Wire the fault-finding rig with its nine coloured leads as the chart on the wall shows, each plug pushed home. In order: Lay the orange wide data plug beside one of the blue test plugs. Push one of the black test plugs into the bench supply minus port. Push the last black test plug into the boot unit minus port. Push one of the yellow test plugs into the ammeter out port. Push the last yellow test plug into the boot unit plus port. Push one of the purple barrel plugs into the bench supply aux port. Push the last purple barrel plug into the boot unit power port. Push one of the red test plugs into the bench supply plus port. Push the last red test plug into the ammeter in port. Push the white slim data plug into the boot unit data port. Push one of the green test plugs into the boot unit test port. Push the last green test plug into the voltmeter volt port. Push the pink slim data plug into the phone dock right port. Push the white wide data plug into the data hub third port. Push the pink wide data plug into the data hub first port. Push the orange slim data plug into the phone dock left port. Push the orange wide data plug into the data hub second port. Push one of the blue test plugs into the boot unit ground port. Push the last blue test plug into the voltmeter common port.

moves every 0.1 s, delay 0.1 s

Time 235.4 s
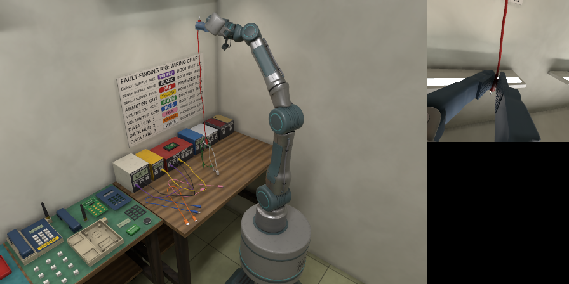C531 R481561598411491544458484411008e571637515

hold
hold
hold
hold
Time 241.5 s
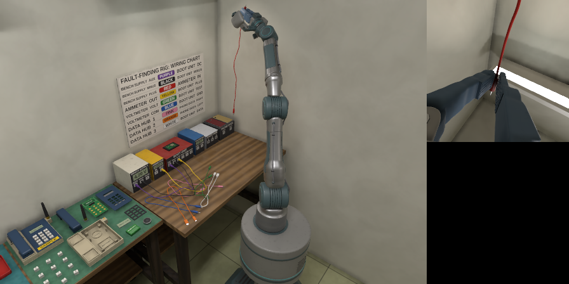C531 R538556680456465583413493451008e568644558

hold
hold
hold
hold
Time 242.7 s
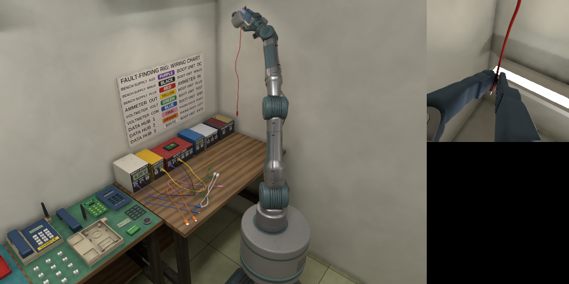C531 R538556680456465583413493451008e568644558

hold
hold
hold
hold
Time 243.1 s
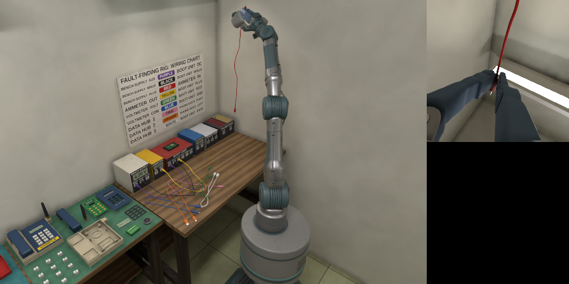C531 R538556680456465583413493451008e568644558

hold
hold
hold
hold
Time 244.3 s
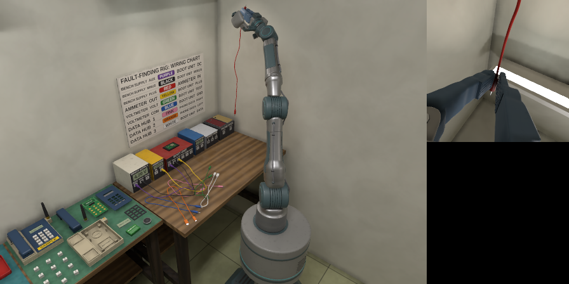C531 R538556680456465583413493451008e568644558

hold
hold
hold
hold
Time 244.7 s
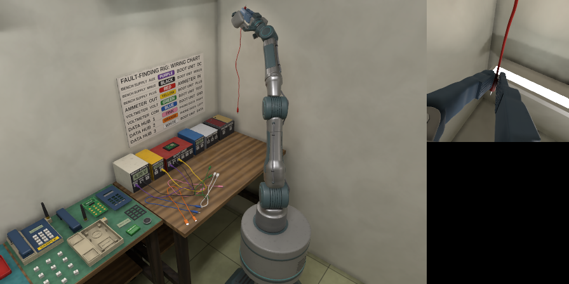C531 R538556680456465583413493451008e568644558

hold
hold
hold
hold
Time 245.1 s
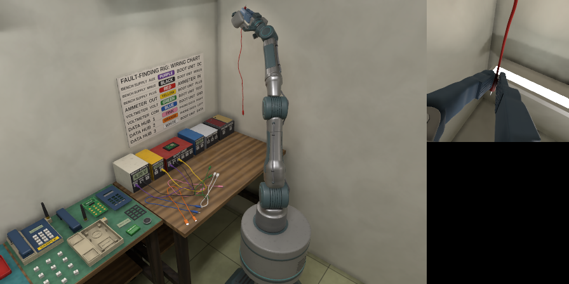C531 R538556680456465583413493451008e568644558

hold
hold
hold
hold
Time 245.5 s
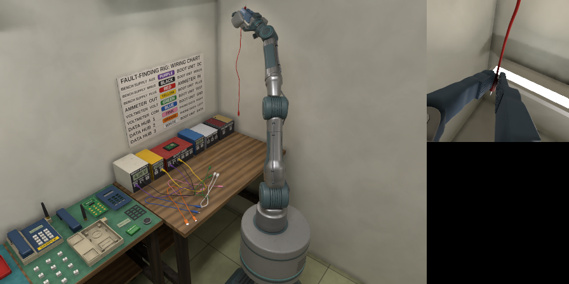C531 R538556680456465583413493451008e568644558

hold
hold
hold
hold
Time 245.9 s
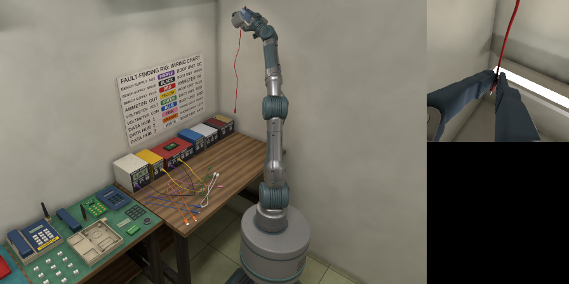C531 R538556680456465583413493451008e568644558

hold
hold
hold
hold
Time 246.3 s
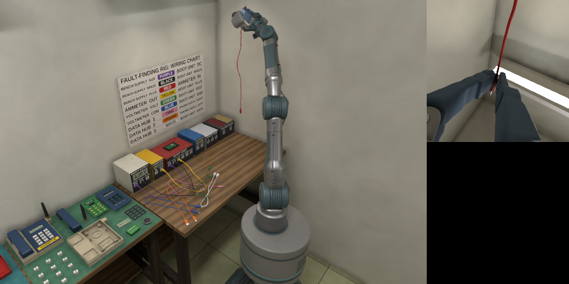C531 R538556680456465583413493451008e568644558

hold
hold
hold
hold
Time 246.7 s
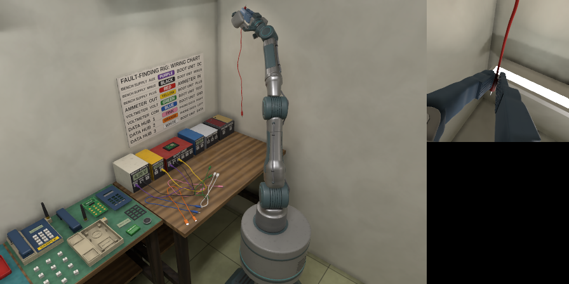C531 R538556680456465583413493451008e568644558

hold
hold
hold
hold
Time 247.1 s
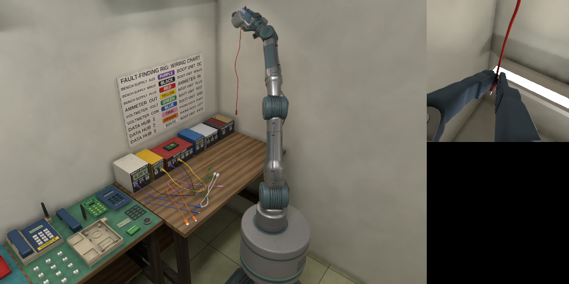C531 R538556680456465583413493451008e568644558

hold
hold
hold
hold
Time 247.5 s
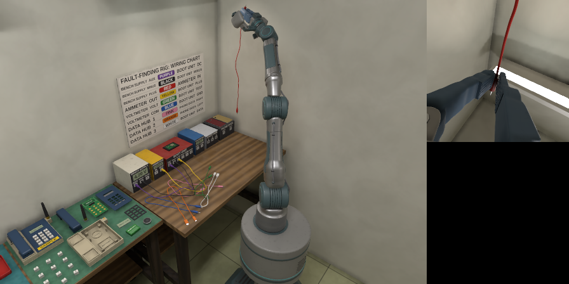C531 R538556680456465583413493451008e568644558

hold
hold
hold
hold
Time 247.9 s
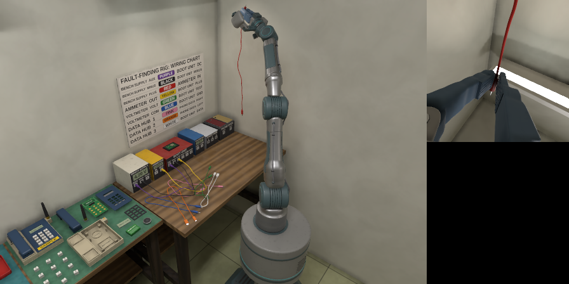C531 R538556680456465583413493451008e568644558

hold
hold
hold
hold
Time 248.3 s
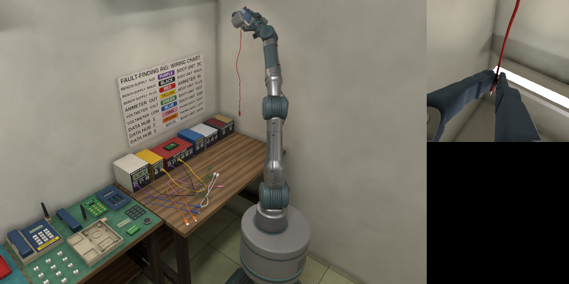C531 R538556680456465583413493451008e568644558

hold
hold
hold
hold
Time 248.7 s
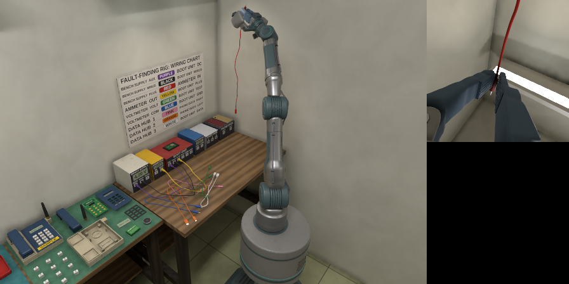C531 R538556680456465583413493451008e568644558

hold
hold
hold
hold
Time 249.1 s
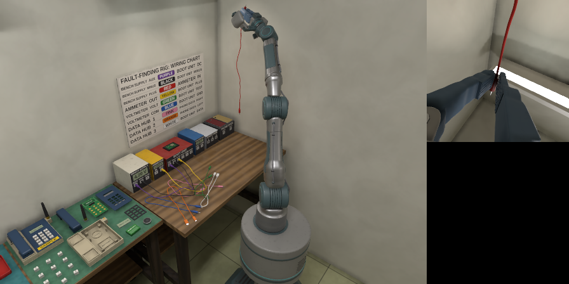C531 R538556680456465583413493451008e568644558

hold
hold
hold
hold
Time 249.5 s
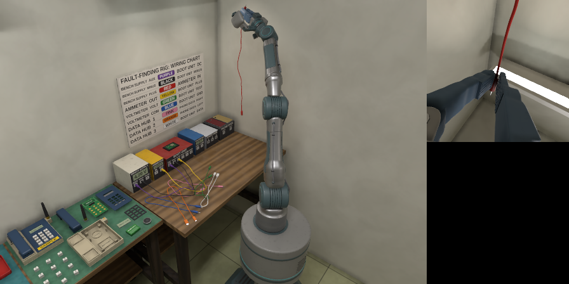C531 R538556680456465583413493451008e568644558

hold
hold
hold
hold
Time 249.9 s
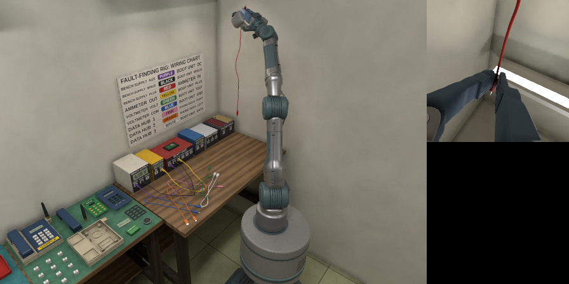C531 R538556680456465583413493451008e568644558

hold
hold
hold
hold
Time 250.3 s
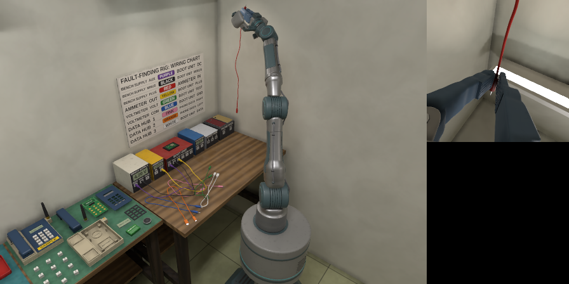C531 R538556680456465583413493451008e568644558

hold
hold
hold
hold
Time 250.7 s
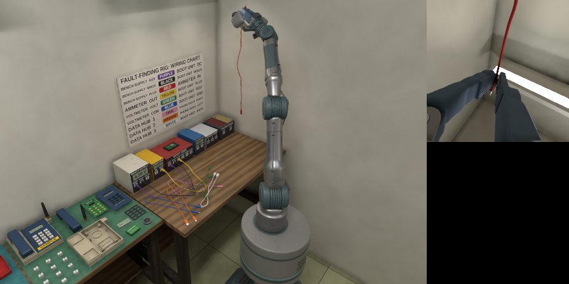C531 R538556680456465583413493451008e568644558

hold
hold
hold
hold
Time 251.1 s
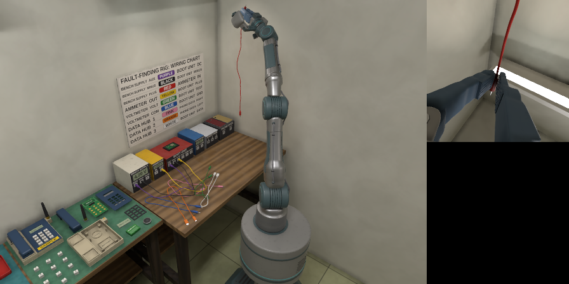C531 R538556680456465583413493451008e568644558

hold
hold
hold
hold
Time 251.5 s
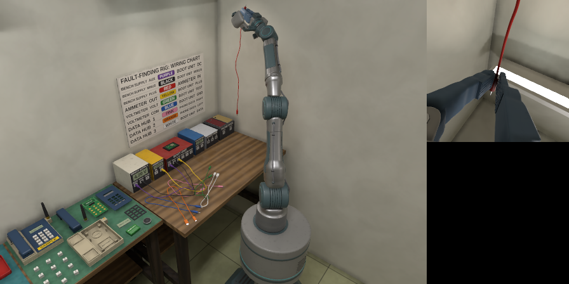C531 R538556680456465583413493451008e568644558

hold
hold
hold
hold
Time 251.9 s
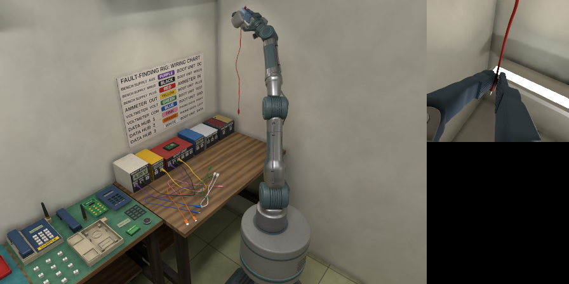C531 R538556680456465583413493451008e568644558

hold
hold
hold
hold
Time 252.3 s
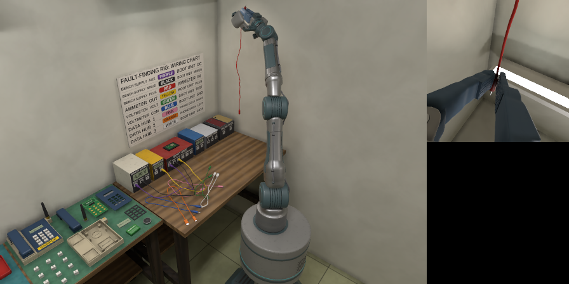C531 R538556680456465583413493451008e568644558

hold
hold
hold
R495514500498499500500
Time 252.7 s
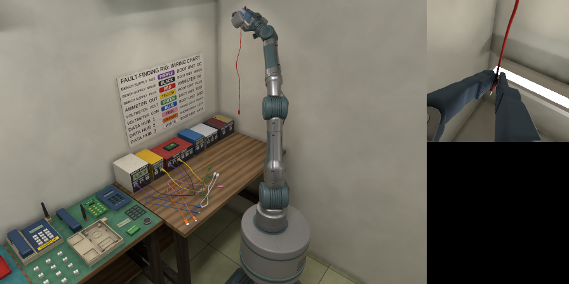C531 R538556680456465583413493451008e568644558

R489531503496499499500
R483544501493501498500
R481551498490502496500
R480555495488501494500
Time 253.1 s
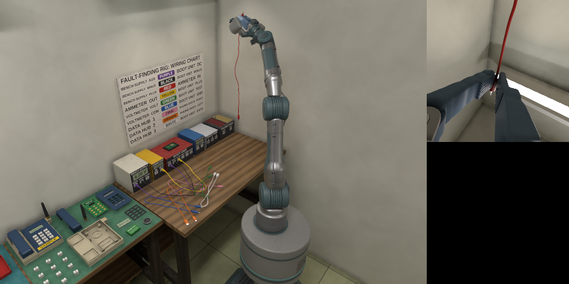C531 R534568681456470585413491452008e567641549

R481556493488500493500
R480557491489498493500
R479556489489497493500
R479554486489496493500
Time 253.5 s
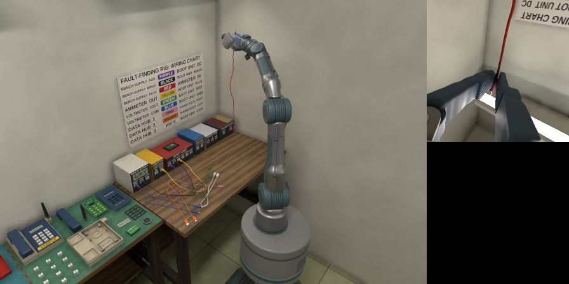C531 R525592679454488588412491453008e566638537

R478553483489495492500
R477552479487493491500
R476552477483492491500
R474549473481492490500
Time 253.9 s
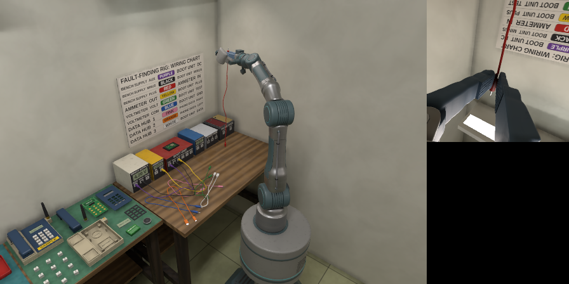C531 R514618672447511584415493447008e566637528

R472547470480491489500
R470543465481490489500
R470540463482489490500
R469537460483489491500
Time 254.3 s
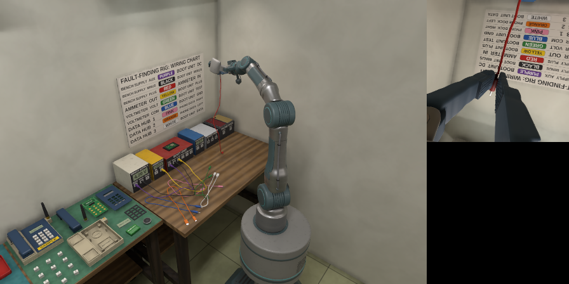C531 R502638659441540570421490439008e566637527

R469535459484489491500
R468534459486489492500
R468534459487489493500
R468534459489489494500
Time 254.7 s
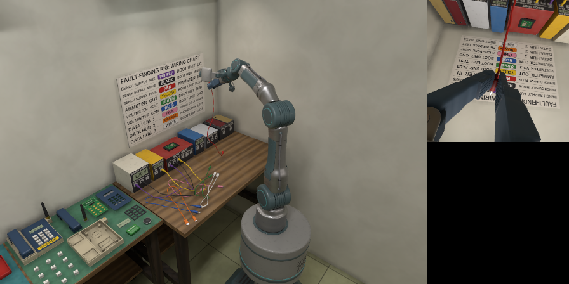C531 R491652645439559552428486432008e565637527

R468534459490490494500
R469535460491490494500
R469536461491491494500
R470536461491491494500
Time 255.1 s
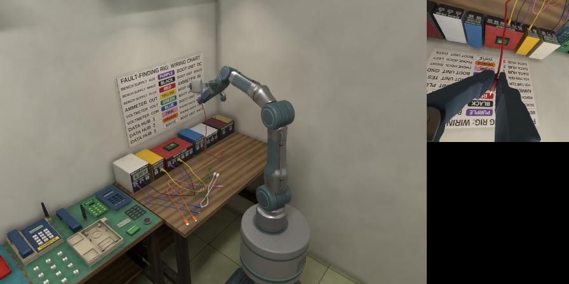C531 R475670626439572532438482424008e564637527

R471537462490492494500
R472539463490492493500
R471540464490493493500
R472540465490494493500
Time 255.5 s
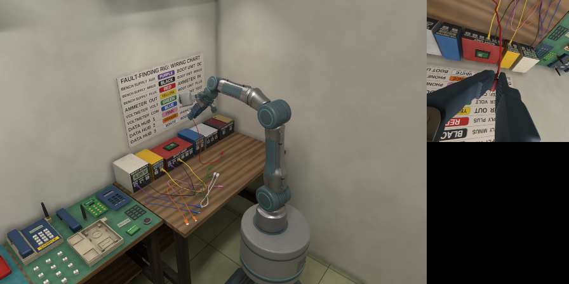C531 R464685613443581517443477421008e561637529

R473541467491494492500
R473542468491495492500
R472543469490496491500
R473544471490497491500
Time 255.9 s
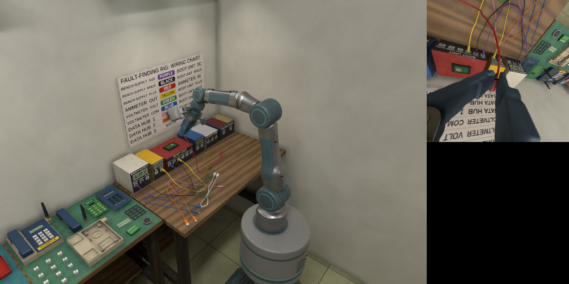C531 R451705597454589500447473420008e549640536

R473544474490498491500
R473544475490499491500
R472545476491499491500
R472546478491500491500
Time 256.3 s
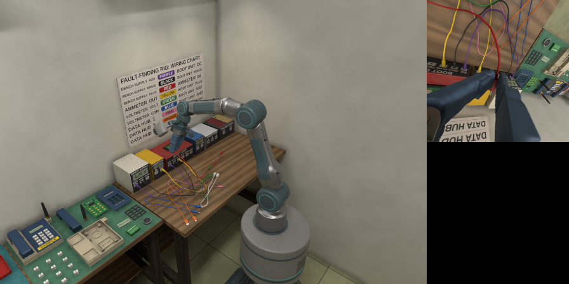C531 R438725586468594486444469423008e533646544

R472546480492500491500
R471546484494501493500
R470546486495501497500
R469546491497502500500
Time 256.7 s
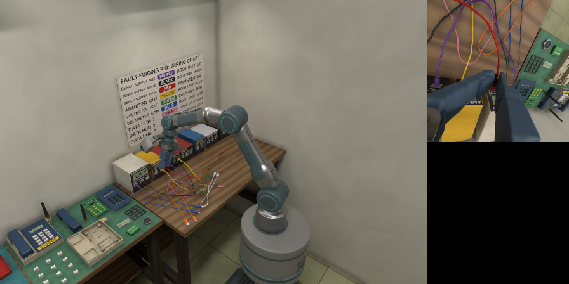C531 R427743579479595477440469426008e519654549

R468544497498502502500
R472535503
R479524508
R489511507
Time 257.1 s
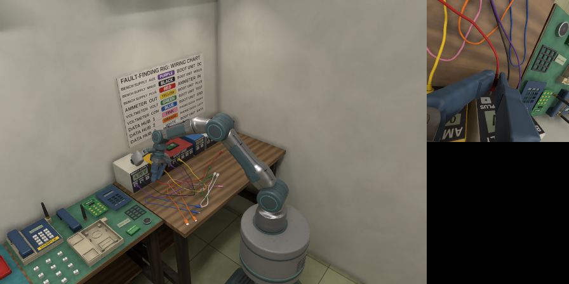C531 R414762577479594474439466428008e505666553

hold
hold
hold
hold
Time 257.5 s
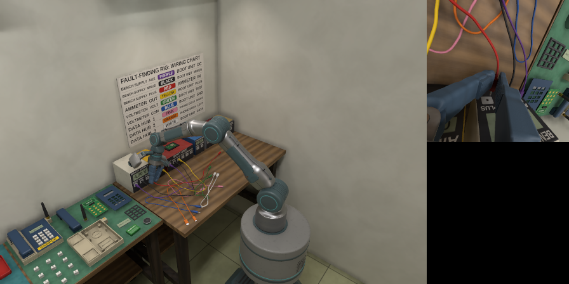C531 R411765579478594474439466428008e503669555

hold
R501498501
R501498502
R502499502
R502499501
